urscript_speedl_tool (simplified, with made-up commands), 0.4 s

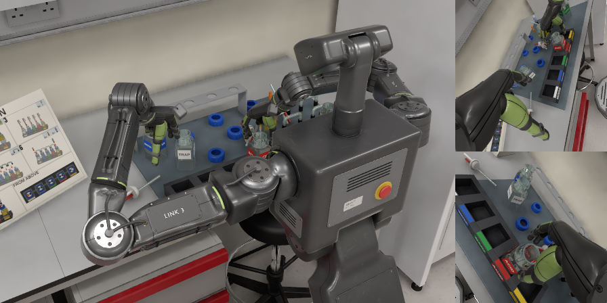R 81 906 1268, 0 100 -2, -83 1 55, 65, tips 15 6 125, 24 86 126, 6 86 126, -10 40 59, -21 39 54. L -164 758 1026, 0 100 -1, -29 -1 -96, 96, tips 15 12 123, 24 -105 124, 6 -106 125, -10 -40 66, -21 -39 60. Base. Camera 1038, -1 60 80, 100 2 0

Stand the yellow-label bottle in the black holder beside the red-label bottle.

right: speedl(in_tool([0.001, 0.001, -0.020, 0.00, 0.00, 0.00]), a=5)
right: rq_move(82)
right: set_thumb([0.000, 0.003, 0.000])
right: set_index([-0.002, -0.001, 0.000])
right: set_middle([0.003, -0.003, 0.001])
right: set_ring([0.000, 0.000, 0.002])
right: set_little([-0.001, -0.001, 0.003])
left: speedl(in_tool([0.000, 0.000, 0.000, 0.00, 0.00, 0.00]), a=5)
left: rq_move(0)
left: set_thumb([0.000, 0.000, 0.000])
left: set_index([0.000, 0.000, 0.000])
left: set_middle([0.000, 0.000, 0.000])
left: set_ring([0.000, 0.000, 0.000])
left: set_little([0.000, 0.000, 0.000])
set_base([0.000, 0.000, 0.000])
